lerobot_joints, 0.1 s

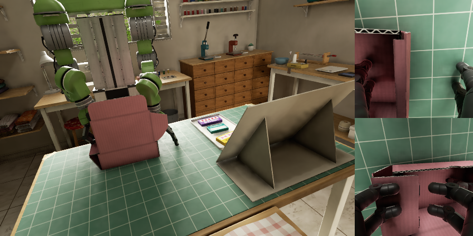R joints -14 -18 69 65 137 145 51, 458 -41 77, 0 25 -97, -2 97 25, 39, tips 19 -27 131, 18 28 131, -18 28 130, -18 -26 130. L joints -6 -14 60 62 128 137 46, 486 153 14, 1 0 -100, -2 100 0, 126, tips 19 74 146, 18 -75 146, -18 -75 147, -18 74 146. Torso joints 734. Base. Camera 1206 87 453, -89 19 -41, 25 96 -9
{"right_j1.pos": -13.9, "right_j2.pos": -18.3, "right_j3.pos": 68.9, "right_j4.pos": 64.8, "right_j5.pos": 136.9, "right_j6.pos": 145.2, "right_j7.pos": 50.8, "right_grip.pos": 31, "right_thumb_x.pos": 18.7, "right_thumb_y.pos": -27.0, "right_thumb_z.pos": 130.6, "right_index_x.pos": 18.4, "right_index_y.pos": 28.0, "right_index_z.pos": 130.8, "right_middle_x.pos": -18.4, "right_middle_y.pos": 27.7, "right_middle_z.pos": 130.5, "right_ring_x.pos": -18.4, "right_ring_y.pos": -26.5, "right_ring_z.pos": 130.2, "left_j1.pos": -6.4, "left_j2.pos": -13.8, "left_j3.pos": 59.6, "left_j4.pos": 62.1, "left_j5.pos": 128.2, "left_j6.pos": 137.1, "left_j7.pos": 45.8, "left_grip.pos": 100, "left_thumb_x.pos": 18.9, "left_thumb_y.pos": 74.1, "left_thumb_z.pos": 146.0, "left_index_x.pos": 18.4, "left_index_y.pos": -74.7, "left_index_z.pos": 146.4, "left_middle_x.pos": -18.4, "left_middle_y.pos": -74.8, "left_middle_z.pos": 146.5, "left_ring_x.pos": -18.4, "left_ring_y.pos": 74.0, "left_ring_z.pos": 146.5, "t1.pos": 733.7, "forward.pos": 0.0, "left.pos": 0.0, "turn_left.pos": 0.0}

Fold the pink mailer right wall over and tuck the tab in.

{"right_j1.pos": -14.4, "right_j2.pos": -17.2, "right_j3.pos": 67.7, "right_j4.pos": 64.4, "right_j5.pos": 137.3, "right_j6.pos": 144.5, "right_j7.pos": 51.7, "right_grip.pos": 31, "right_thumb_x.pos": 18.7, "right_thumb_y.pos": -27.4, "right_thumb_z.pos": 131.0, "right_index_x.pos": 18.4, "right_index_y.pos": 28.0, "right_index_z.pos": 130.9, "right_middle_x.pos": -18.4, "right_middle_y.pos": 27.9, "right_middle_z.pos": 130.6, "right_ring_x.pos": -18.4, "right_ring_y.pos": -27.4, "right_ring_z.pos": 130.4, "left_j1.pos": -8.7, "left_j2.pos": -13.4, "left_j3.pos": 58.0, "left_j4.pos": 61.4, "left_j5.pos": 125.7, "left_j6.pos": 135.3, "left_j7.pos": 48.5, "left_grip.pos": 93, "left_thumb_x.pos": 18.4, "left_thumb_y.pos": 74.3, "left_thumb_z.pos": 146.5, "left_index_x.pos": 18.4, "left_index_y.pos": -64.9, "left_index_z.pos": 150.0, "left_middle_x.pos": -18.4, "left_middle_y.pos": -74.7, "left_middle_z.pos": 146.4, "left_ring_x.pos": -18.4, "left_ring_y.pos": 74.5, "left_ring_z.pos": 146.3, "t1.pos": 732.7, "forward.pos": 0.0, "left.pos": -0.2, "turn_left.pos": 0.0}
